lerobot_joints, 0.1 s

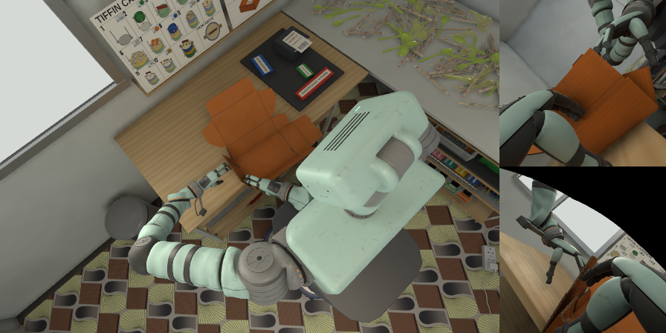R joints 40 18 -93 119 -12 -108 118, 312 77 839, 59 24 -77, 72 29 64, 71, tips 13 -2 104, 17 82 105, 3 82 105. L joints 69 58 -107 84 9 62 18, 429 128 818, 0 -69 -73, 0 73 -69, 69, tips 13 2 105, 17 -79 105, 3 -79 105. Torso joints 243. Base. Camera 67 208 1764, 32 -17 -93, -66 -75 -9
{"right_j1.pos": 39.9, "right_j2.pos": 17.5, "right_j3.pos": -92.7, "right_j4.pos": 119.0, "right_j5.pos": -11.9, "right_j6.pos": -107.9, "right_j7.pos": 117.9, "right_grip.pos": 88, "right_thumb_x.pos": 12.5, "right_thumb_y.pos": -2.0, "right_thumb_z.pos": 104.5, "right_index_x.pos": 16.6, "right_index_y.pos": 81.8, "right_index_z.pos": 105.5, "right_middle_x.pos": 3.5, "right_middle_y.pos": 81.8, "right_middle_z.pos": 105.1, "left_j1.pos": 69.4, "left_j2.pos": 57.6, "left_j3.pos": -107.1, "left_j4.pos": 84.2, "left_j5.pos": 8.6, "left_j6.pos": 62.2, "left_j7.pos": 17.5, "left_grip.pos": 85, "left_thumb_x.pos": 12.8, "left_thumb_y.pos": 2.2, "left_thumb_z.pos": 104.8, "left_index_x.pos": 17.2, "left_index_y.pos": -79.3, "left_index_z.pos": 105.3, "left_middle_x.pos": 3.3, "left_middle_y.pos": -79.1, "left_middle_z.pos": 105.4, "t1.pos": 242.6, "forward.pos": 0.0, "left.pos": 0.0, "turn_left.pos": 0.0}

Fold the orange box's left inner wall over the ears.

{"right_j1.pos": 39.8, "right_j2.pos": 17.5, "right_j3.pos": -89.7, "right_j4.pos": 120.3, "right_j5.pos": -5.6, "right_j6.pos": -107.1, "right_j7.pos": 114.4, "right_grip.pos": 91, "right_thumb_x.pos": 12.6, "right_thumb_y.pos": -3.1, "right_thumb_z.pos": 104.1, "right_index_x.pos": 18.6, "right_index_y.pos": 82.8, "right_index_z.pos": 105.5, "right_middle_x.pos": 3.5, "right_middle_y.pos": 82.6, "right_middle_z.pos": 105.1, "left_j1.pos": 69.5, "left_j2.pos": 57.5, "left_j3.pos": -107.2, "left_j4.pos": 84.3, "left_j5.pos": 8.7, "left_j6.pos": 61.8, "left_j7.pos": 17.6, "left_grip.pos": 87, "left_thumb_x.pos": 12.9, "left_thumb_y.pos": 2.3, "left_thumb_z.pos": 104.8, "left_index_x.pos": 17.4, "left_index_y.pos": -81.6, "left_index_z.pos": 105.0, "left_middle_x.pos": 3.3, "left_middle_y.pos": -81.1, "left_middle_z.pos": 105.4, "t1.pos": 242.6, "forward.pos": 0.1, "left.pos": -0.1, "turn_left.pos": 0.0}
